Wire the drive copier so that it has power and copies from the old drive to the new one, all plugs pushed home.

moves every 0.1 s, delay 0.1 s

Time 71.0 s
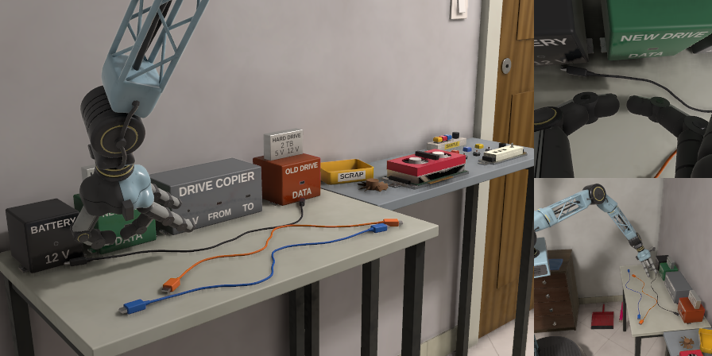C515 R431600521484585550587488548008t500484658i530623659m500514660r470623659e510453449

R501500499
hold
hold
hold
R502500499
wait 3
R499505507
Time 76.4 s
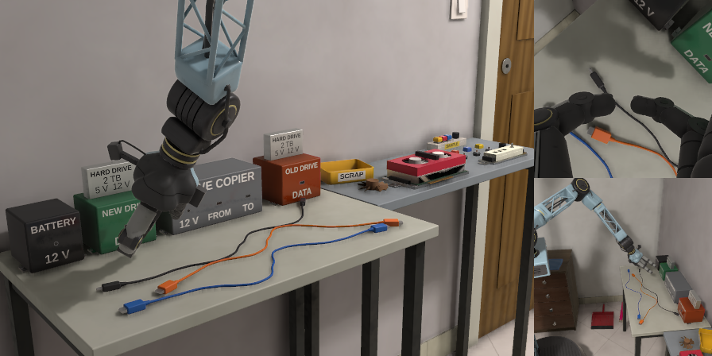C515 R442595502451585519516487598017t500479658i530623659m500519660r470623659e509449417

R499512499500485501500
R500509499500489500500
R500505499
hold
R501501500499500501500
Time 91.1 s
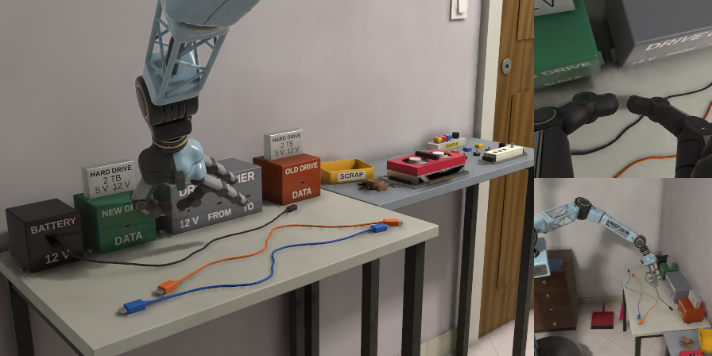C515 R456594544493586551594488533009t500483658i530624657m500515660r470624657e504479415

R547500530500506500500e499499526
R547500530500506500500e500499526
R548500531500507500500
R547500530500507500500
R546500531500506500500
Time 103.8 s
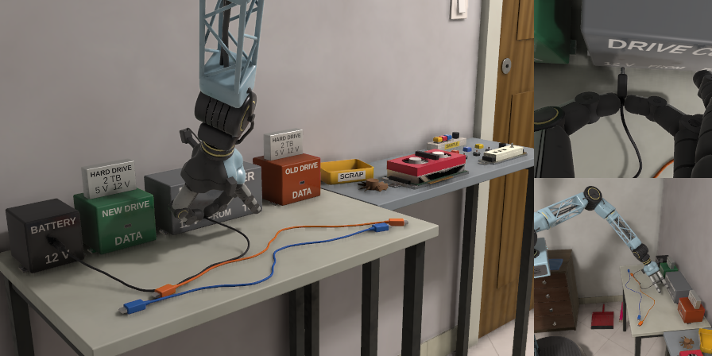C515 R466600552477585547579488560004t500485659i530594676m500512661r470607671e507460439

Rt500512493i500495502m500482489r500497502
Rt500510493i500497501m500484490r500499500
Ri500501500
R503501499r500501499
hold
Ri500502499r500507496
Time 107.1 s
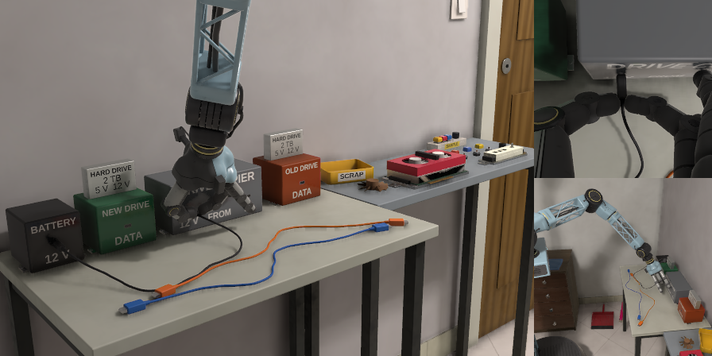C515 R463600556481586548583488554004t500484659i530594677m500512661r470607671e506464440

hold
R500500502
R502500500
R503500498500500500500
hold
hold
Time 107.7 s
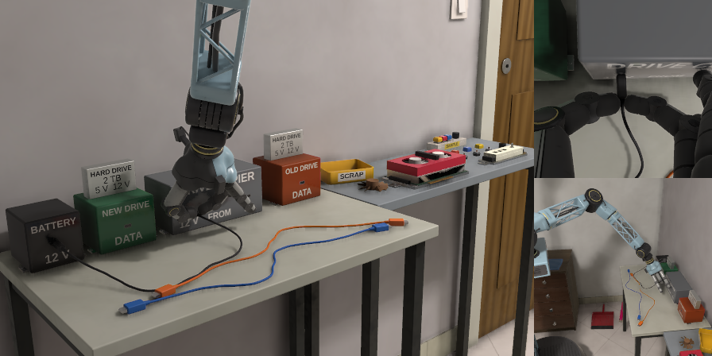C515 R463600556481585548583488554004t500484659i530594677m500512661r470607671e506464440

Rt500516490m500477484
Rt500506497m500491496
Rt500499500m500500501
R503499499m500501500
R502496498t500498500
R502492497500498500500m500502499
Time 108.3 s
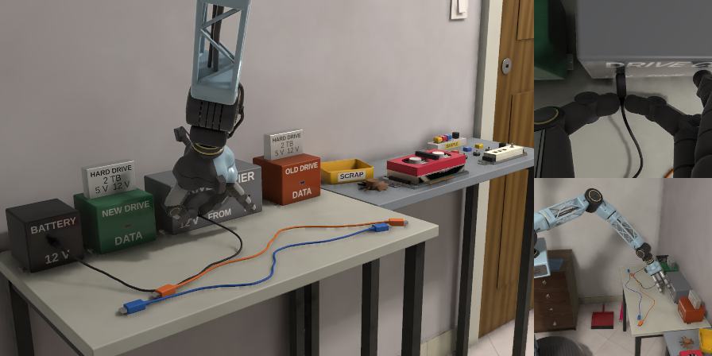C515 R463600556481586548583488554004t500484659i530594677m500512662r470607671e506464440

R503488494500494500500t500497499i500507496m500504499r500504497
R504486492500490500500t500495499i500517491m500507499r500508495e507477513
R504488488500487501500t500493499i500520489m500509499r500513490e505483507
R504494484499486500500t500495499i500519488e501494496
R504498481500486500500i500512491r500509492
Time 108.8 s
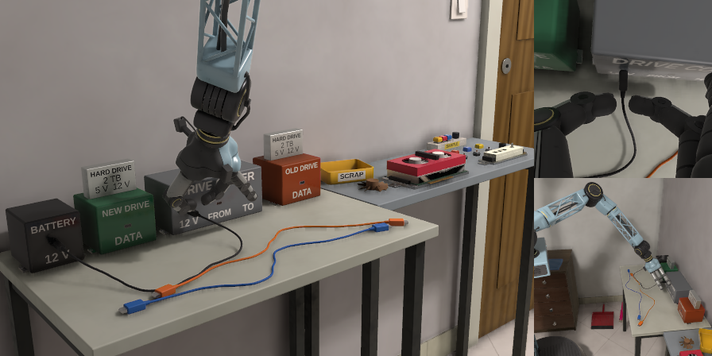C515 R464595553475585546576488564016t500479659i530609669m500518660r470613667e509454442

R504499478500485500500i500507494m500501500r500506494
R504500474500483500500i500505496r500505496
R503500472500481500500i500505496
R503501471500480500500
R502501472500480501500i500504496
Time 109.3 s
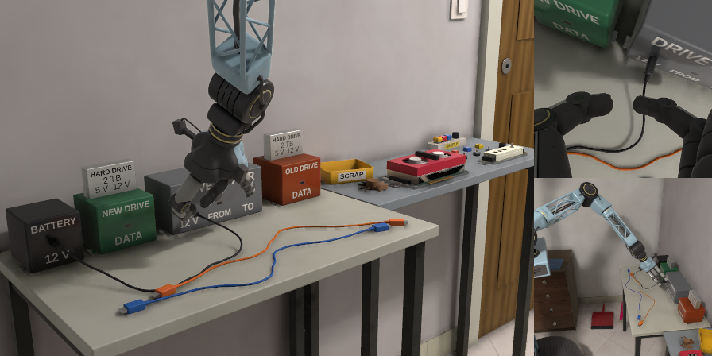C515 R464594541464585537555487583022t500476658i530620661m500522660r470625657e507456431

R502501472499480501500
R502501472499480500500i500502498
R501500473500481500500
R500500473500481500500e498509496
R500501474499480500500e498508498
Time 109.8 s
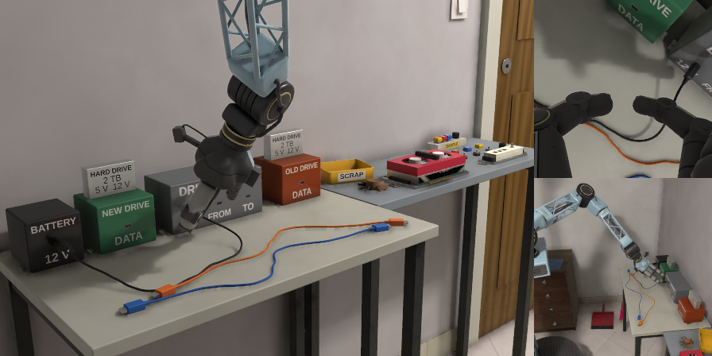C515 R464594527453585522523487597023t500476658i530624657m500522660r470624657e506458424

R500501475499480500500e498508501
R500500475499480501500
R499500474499480501500
R499501475500480500500
R498501476500480500500
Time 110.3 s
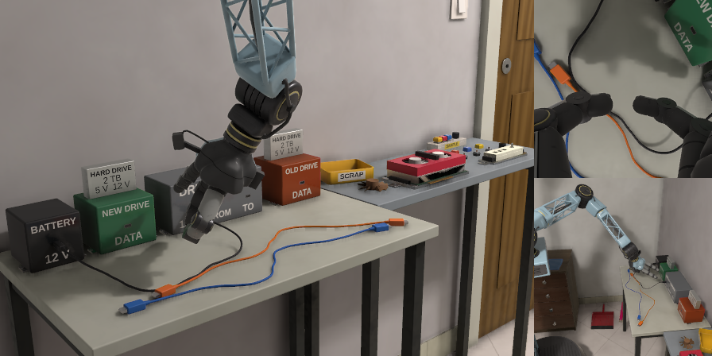C515 R463593513448585504488488599023t500476658i530625657m500522660r470624657e506459421

R498500476499480500500e498510502
R498502477499480500500
R498505477499480500500
R497511480499481501500
R498518484499481500500
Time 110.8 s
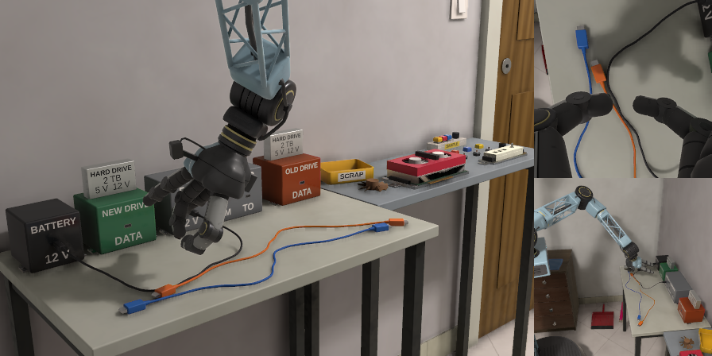C515 R462594501450585486455488588023t500476658i530625657m500522660r470624657e506462420

R499522489500483500500e495529513
R499519494500487500500
R501512497500492501500
R501505499
hold
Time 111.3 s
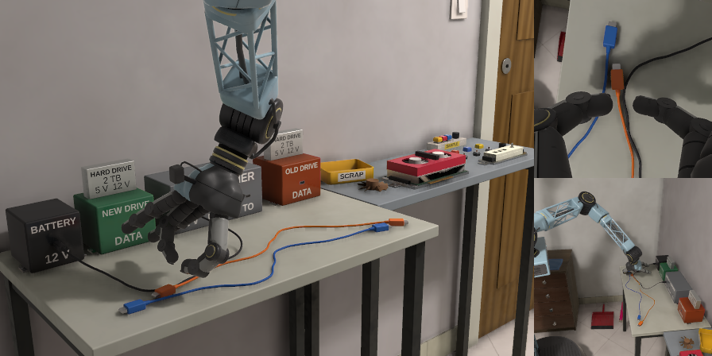C515 R461603495455585473433488573023t500476658i530625657m500522660r470624657e504471424

hold
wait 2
R501500500
R500500500
R499500501
hold
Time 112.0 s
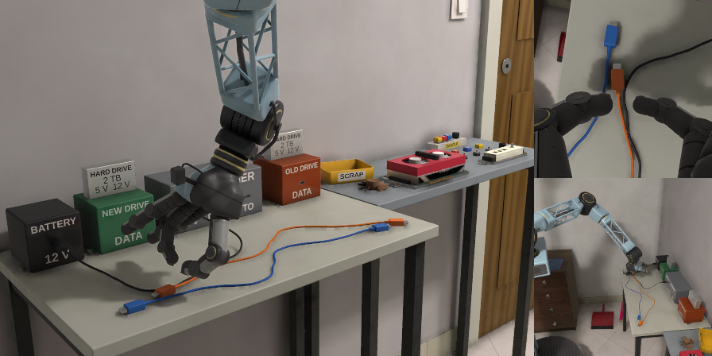C515 R461603496454585473433487573023t500476658i530625657m500522660r470624657e504471424

hold
R501500499
R501500498
R499503496501497500500
R497506494501495501500
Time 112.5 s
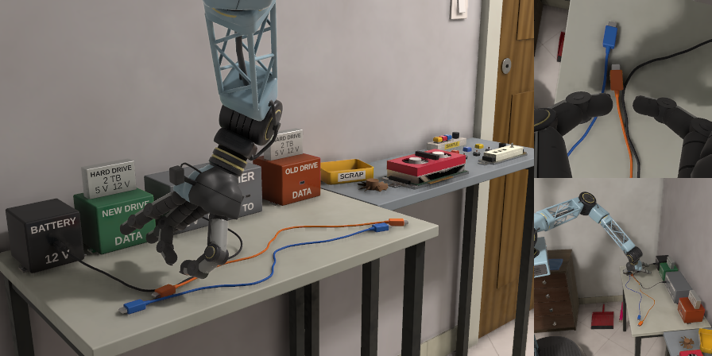C515 R461603495455585473433487573023t500476658i530625657m500522660r470624657e504471424

R497510493501495502500
R497512494501496502500
R499512495501497501500e499515500
R500511497
R501509499
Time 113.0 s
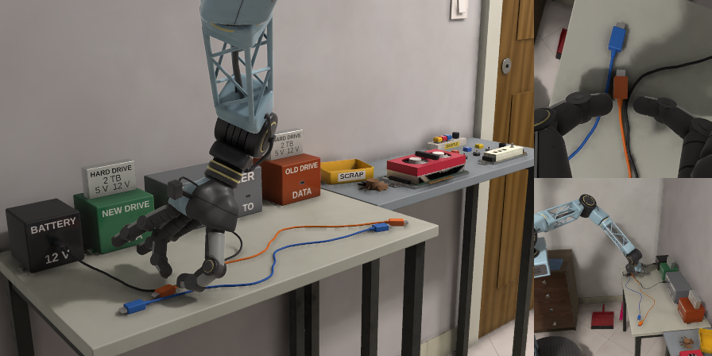C515 R459608493455585471428485567023t500476658i530625657m500522660r470624657e504475424

R501506500
R501504500
hold
hold
R501501500t500501501m500498500
R501499501t500504501m500495500
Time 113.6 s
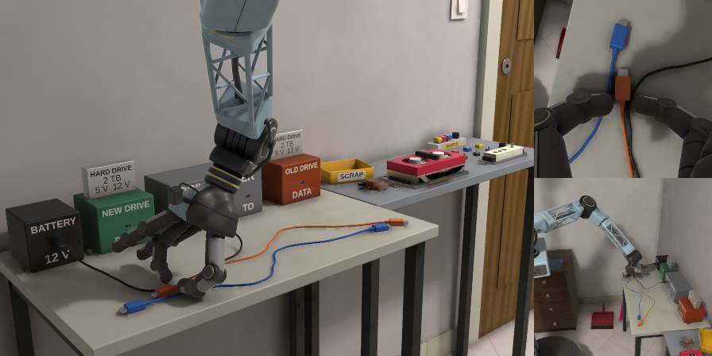C515 R459610492455585471428485568022t500477657i530625657m500522660r470624657e504476424

Rm500495500
R501500500t500504501m500495500
Rt500504500m500495500
R501500499501500501500m500495500
Rt500504500m500495500
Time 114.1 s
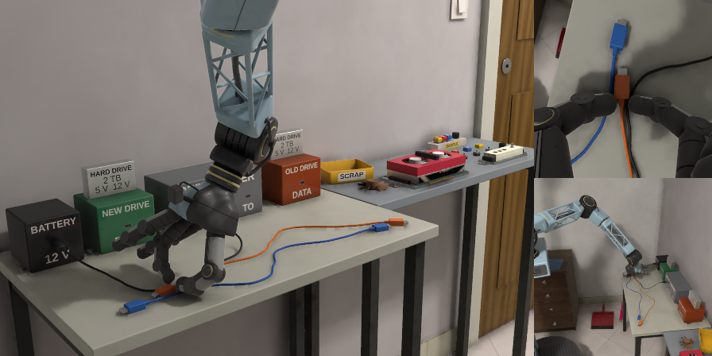C515 R459609493455585471428485568011t500481658i530625657m500515660r470624657e504476424

Rt500506497i500497503m500489494r500499501
R501501500501500501500t500513492i500493506m500478486r500495504
Rt500519487i500493506m500469477r500491507
Ri500492506m500469478r500492507
Ri500492506r500492506
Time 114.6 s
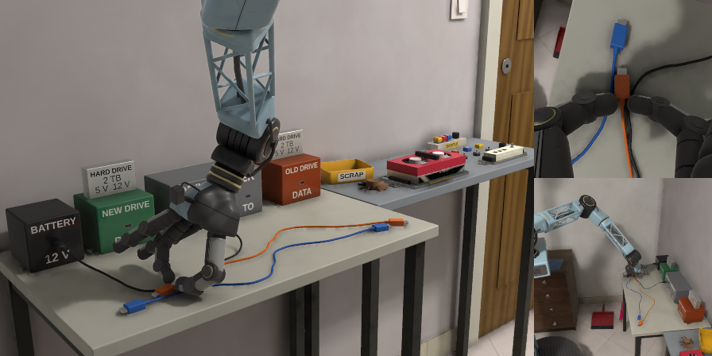C515 R459609493454584472428483567010t500482659i530619662m500515661r470619662e504476423

Ri500492506r500492506
Rt500519487i500492505r500492505
Ri500493504r500494504
R501501500499500499500t500514491i500500499m500477484r500501499
Rt500503497i500511492m500493494r500511492
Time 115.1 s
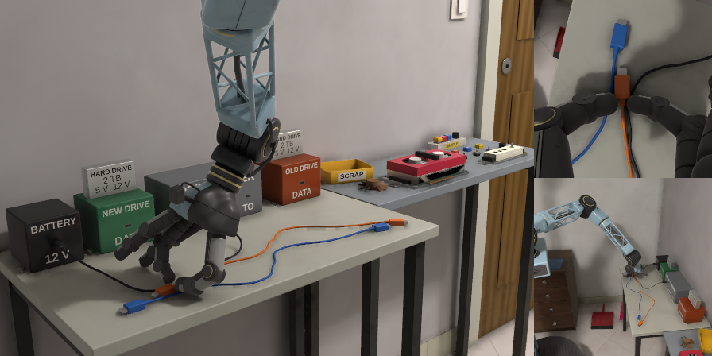C515 R459609493454584472428483567010t500482659i530607670m500515662r470608670e504476423

Rt500495499i500517487m500505498r500514490
Rt500494500i500515489m500507499r500514489
R500499499t500494500i500508494m500508500
R500498499t500494500i500503498m500505500
R501497499t500496500m500501500
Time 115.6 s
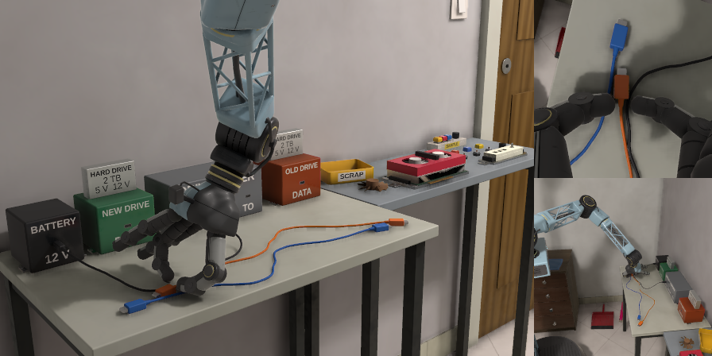C515 R459609493455585472428484568019t500478658i530625657m500520660r470623659e504476424

R501497500t500499500
Rt500501500
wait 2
R501500499
R502500499
hold
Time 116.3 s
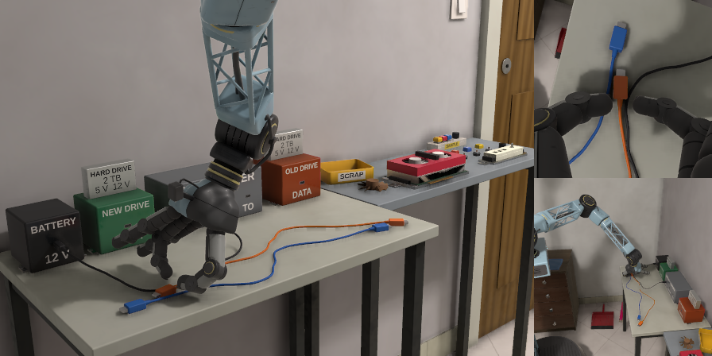C515 R459608493455585472428484568023t500476658i530625657m500522660r470623659e504475424

hold
hold
R501501499
R501502499
R501504499e499510503
R501505500e499511503
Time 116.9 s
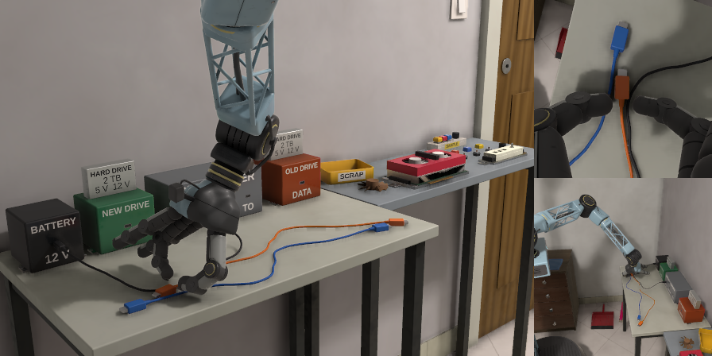C515 R459609493455585472428484568023t500476658i530625657m500522660r470623659e504475424

R501505500
hold
R501501500
hold
R501501500500500500500t500500501
hold
R501502500
R501503500t500501501
R501504500
R501500500
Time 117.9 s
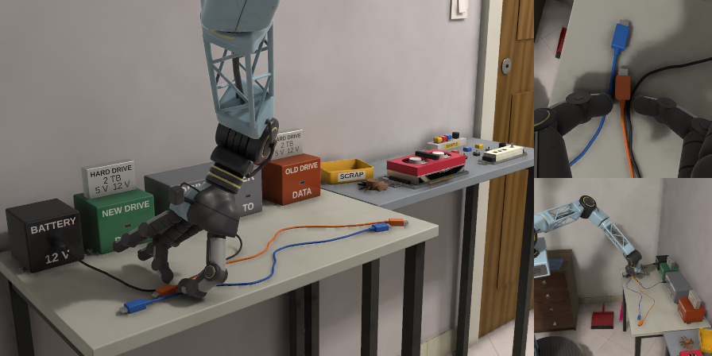C515 R459610493455585471428485568022t500476657i530625657m500522660r470623659e504476424

Rt500500502
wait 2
Rt500499501
hold
R500502500t500502500m500498500
Rt500505499m500495500
R500502500
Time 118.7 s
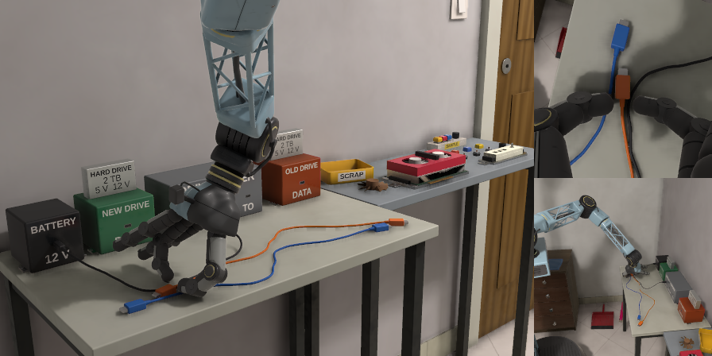C515 R459609493455585471428484568021t500477658i530625657m500521660r470623659e504476424

Rt500504500m500495500
R500501500t500503500m500495500
Rm500495500
Rt500499500m500498499
R500501500501500501500t500507496i500497502m500486492r500499500
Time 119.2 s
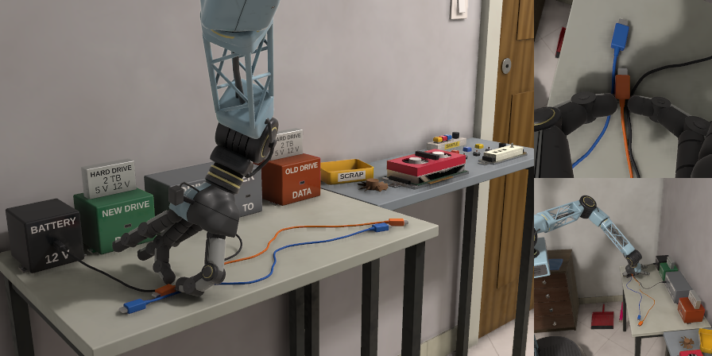C515 R459610493455585471428484568011t500481658i530625657m500516661r470623659e504476424

Rt500514492i500494505m500476485r500496504
Rt500518489i500492506m500471480r500493506
R501501499t500519489i500492506r500493506
Ri500492506m500471480r500492506
Ri500492505r500493505
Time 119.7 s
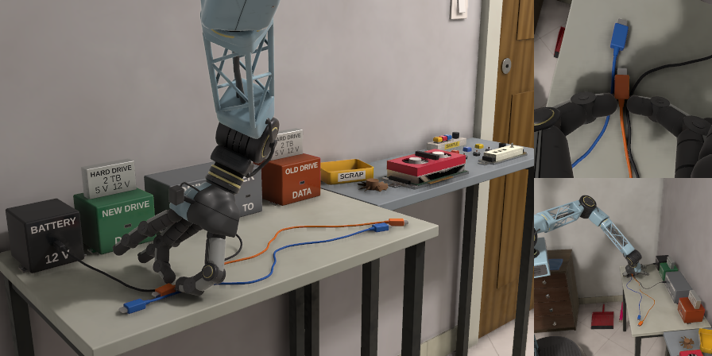C515 R459609493454585472428483567010t500481658i530617663m500515660r470616665e504476424

Rt500519488i500492505r500495504
Ri500492505
R501500500i500492505
Ri500492505
Ri500491504m500470479
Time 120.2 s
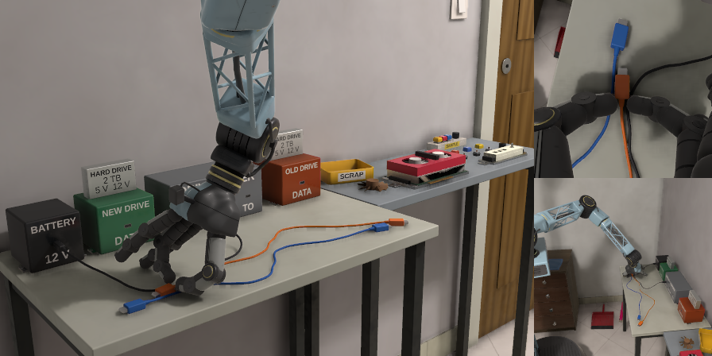C515 R459609493454585472428483567010t500481658i530605671m500515660r470607671e504476424

R501501499
Ri500496502m500471480r500503498
Rt500514491i500506497m500478486r500505496
R500502499499500499500t500503497i500516491m500494495r500514490
Rt500496500i500524485m500506499r500512491
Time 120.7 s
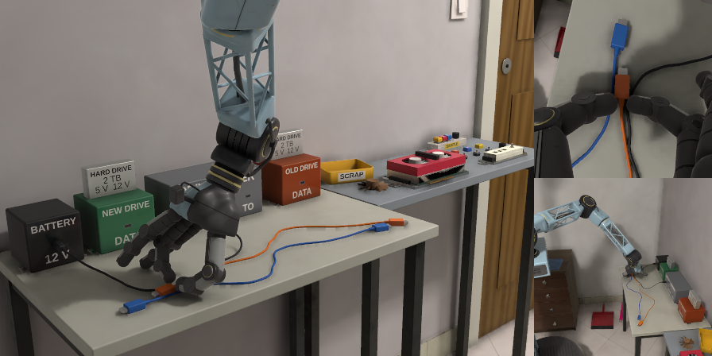C515 R459609493454585472428483567010t500481659i530597675m500515660r470607671e504476424

Rt500494500i500517489m500508499
R501500499t500494500i500513491m500509500r500506495
R501499499t500494500i500507494m500504501r500505496
R501498500r500505496
R501497500t500497501r500505496
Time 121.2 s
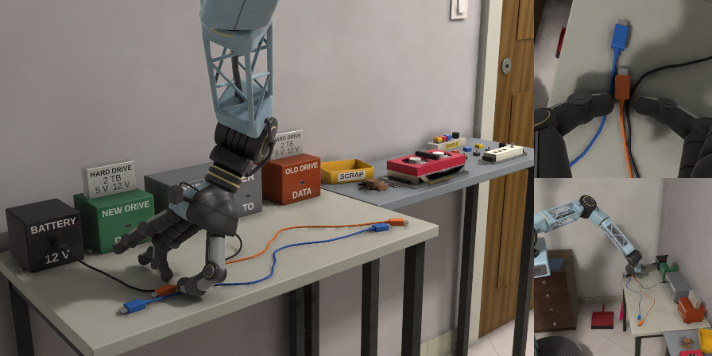C515 R459609493455585471428485568023t500477657i530622659m500523659r470616665e504476424

Rt500500501m500499500r500505496
Rt500501500r500505495
Rt500502500r500505496
Rr500505496
Rr500503497
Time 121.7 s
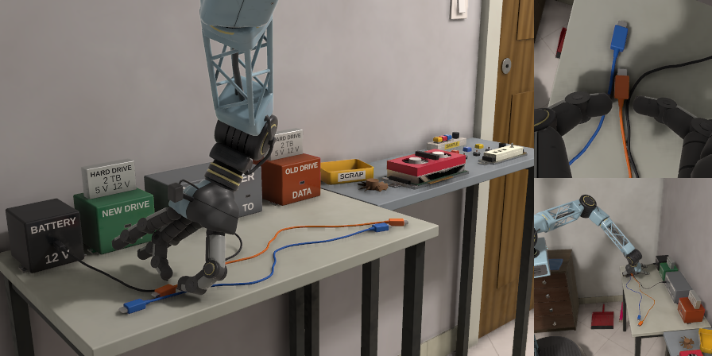C515 R459609493455585471428485568023t500475658i530624657m500522660r470621660e504475424

Rr500503497
hold
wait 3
R500502499
R500504499
R501504499
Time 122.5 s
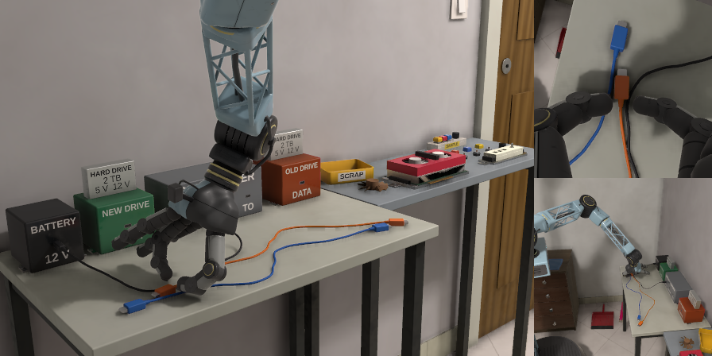C515 R459609493455585471428485568023t500476658i530624657m500522660r470625657e504475424

hold
hold
R501501501t500501500m500498500
R501500501t500504500m500495500
hold
Rt500504500m500495500
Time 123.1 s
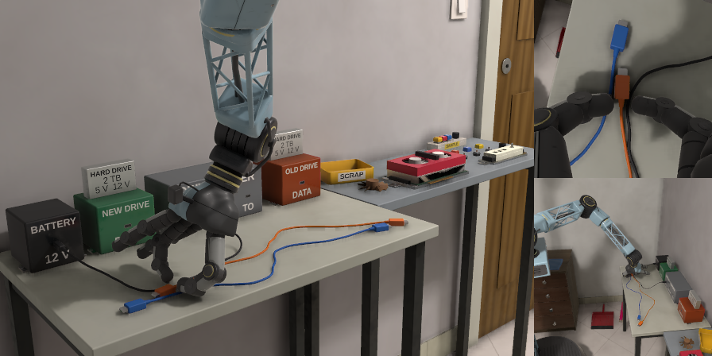C515 R459609493455585471428485568018t500478657i530624657m500519660r470625657e504476424

Rt500503500m500495500
R501501499501500501500t500503500m500495500
Rt500503500m500495500
Rt500503499i500499501m500494497r500499501
Rt500510494i500494505m500482489r500494505
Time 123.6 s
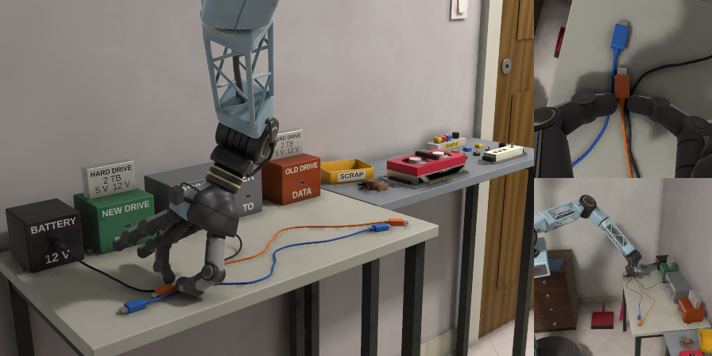C515 R459610493455585472428484568010t500481658i530624657m500515661r470625657e504476424

R500501500501500501500t500517490i500493506m500472481r500493506
Rt500518488i500492506m500470478r500492506
Ri500492506r500492506
Rt500519488i500492506m500469478r500492506
Ri500492505r500492505
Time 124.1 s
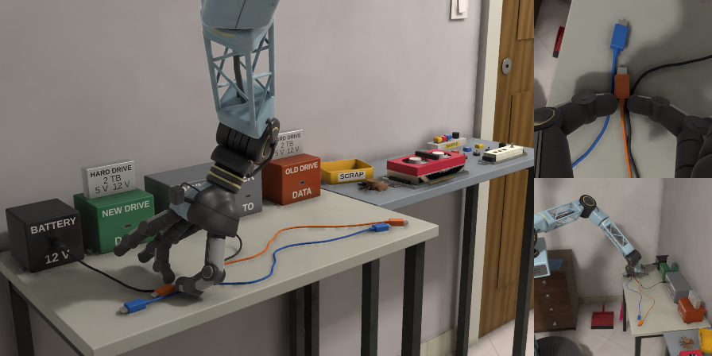C515 R459609493454585473428483567010t500482658i530614665m500515661r470615665e504475424

R500499500i500492505r500492505
R500491500i500492505r500492505e500500500
R500480500500502500500i500492505r500492505e501490497
R500467501499507500500t500520487i500492505r500492505e503477494
R498461504499513500500i500493504r500493504e504471493
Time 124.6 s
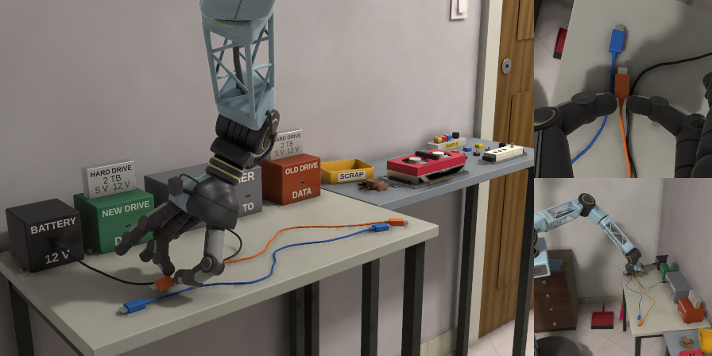C515 R459604493454585474429483569010t500481659i530602673m500514661r470603673e504473422

R497470509499517499500e504476494
R494483512499519499500e502487497
R493494515499520499500e501495500
R492498515499520499500e500499501
R493500515499520499500e500501502
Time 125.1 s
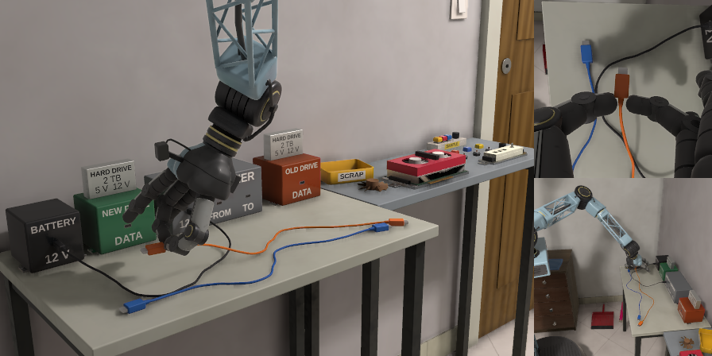C515 R456593499449585487454486588010t500481660i530597676m500514661r470597676e506461419

R493500515499520499500e500501502
R492500516499520500500e500501502
R492499516499520500500e499503502
R493500516499520500500
R492500515499520500500
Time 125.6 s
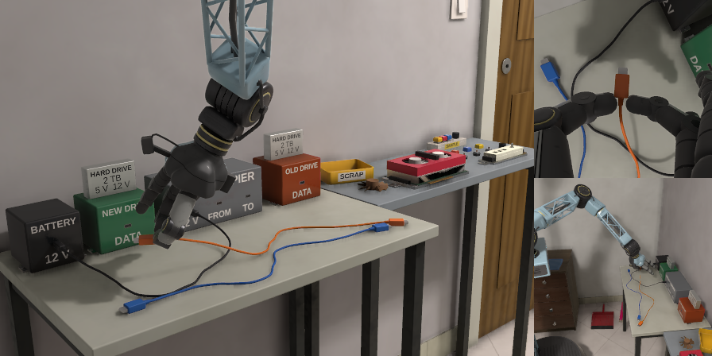C515 R452593508448585503487489599009t500481660i530597676m500514661r470597676e506460418

R492500515499520500500
R492500515499520500500
R492499516499520501500e499503505
R492499516499520501500e499503506
R492500516499520501500e499503510
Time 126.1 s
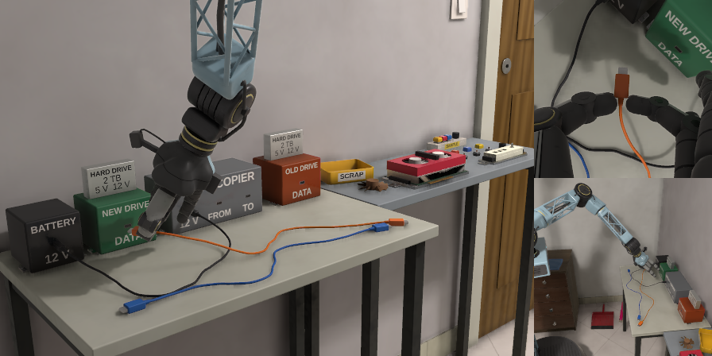C515 R447593516451585518523492597009t500481660i530597676m500514661r470597676e507458419

R491500516499520501500e500500512
R492500516499520501500e500500514
R492500515499520501500e500500516
R493502515499520501500e500500520
R493504515499520501500e501498526
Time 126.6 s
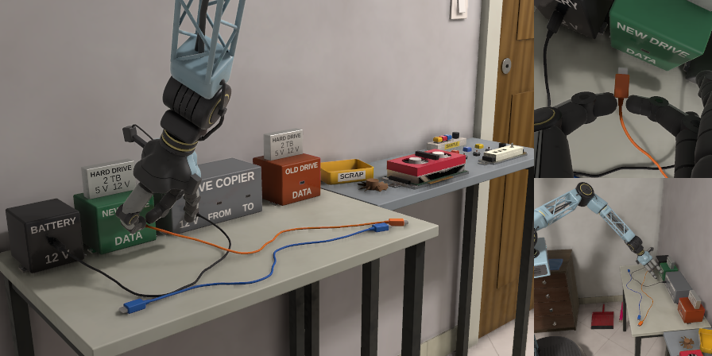C515 R443594525459586532555495583009t500481660i530597676m500514661r470597676e507456423

R494506512499518501500
R495509509499516501500
R497512505500514501500e493530492
R499513502500512501500e492535485
R501510500500509501500e493532486
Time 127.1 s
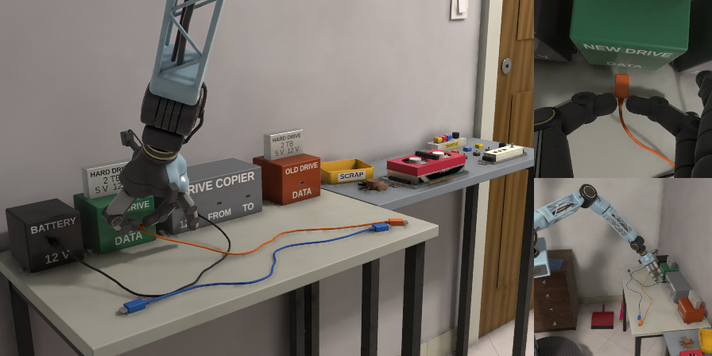C515 R440598531469586541577497564009t500481660i530597676m500514661r470597676e506458429

R501505500e496521492
hold
hold
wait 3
R503501500
hold
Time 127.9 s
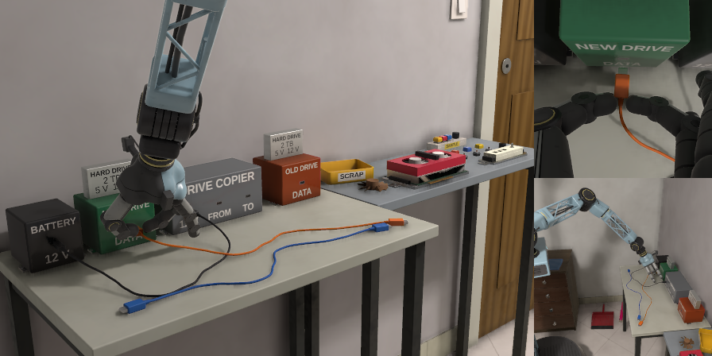C515 R439600531471586543580498559009t500481660i530597676m500514661r470597676e505464425

hold
hold
R500501501499499501500
R498501503
R498500505499499501500
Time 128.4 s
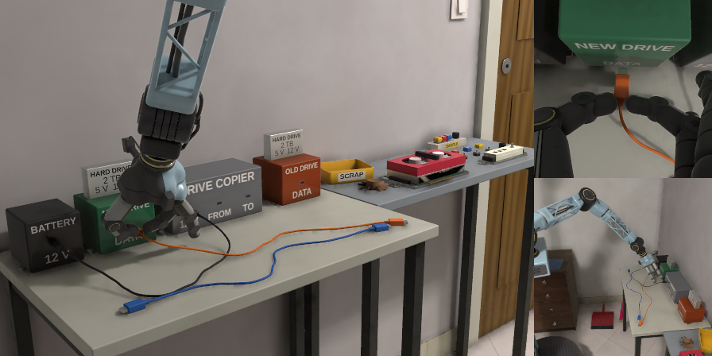C515 R439600531470586542580499560009t500481660i530597676m500514661r470597676e505464426

R498500504
R499499503
R499500502t500521485m500471479r500499500
R500500502
R500500501
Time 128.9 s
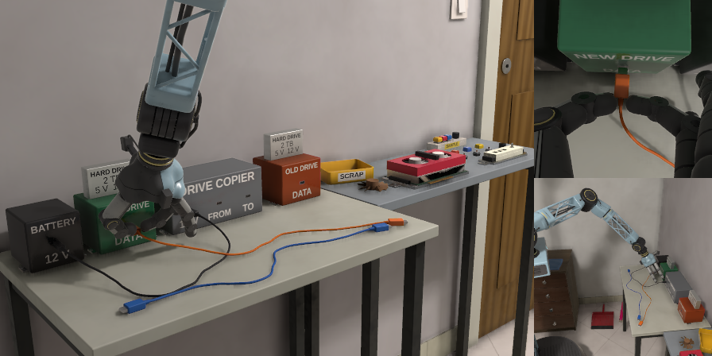C515 R438600533470586541580499560009t500481660i530597676m500514661r470596676e505464428

R500500502r500498500
hold
hold
R501500500
hold
hold
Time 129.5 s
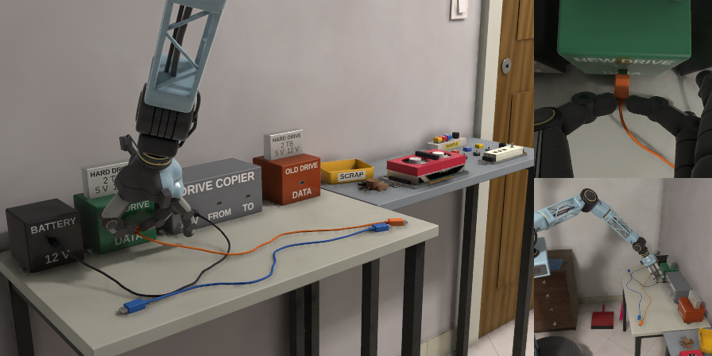C515 R437600534470586541580499560009t500481660i530597676m500514661r470594676e505465429

R501500502500501500500
R501500503500502500500
R500500503500503500500
R499499504500504501500
R499500505501504501500
R499500506501503500500
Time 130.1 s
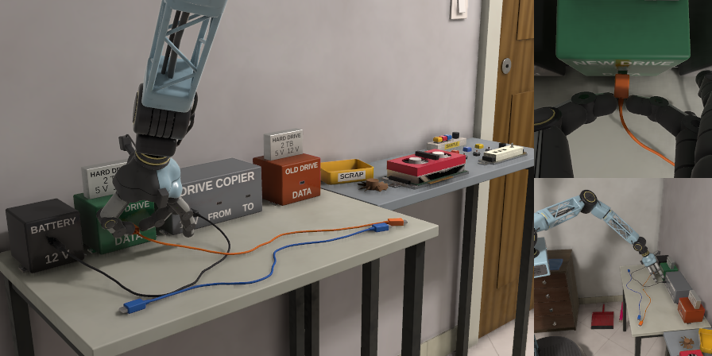C515 R437600534471586542582499558009t500481660i530597676m500514661r470594676e505468427

R499500506500502500500
R499500505
R499500506
hold
hold
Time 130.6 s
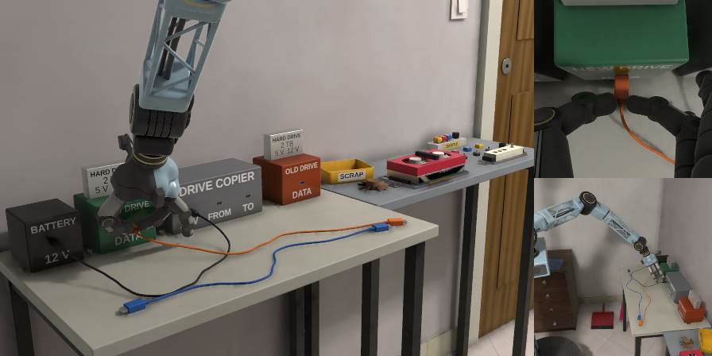C515 R436600535472586542583499556010t500481659i530597676m500514661r470594676e504470426

R500500503
R501500500500500500500
R502500498
hold
R503500498
hold
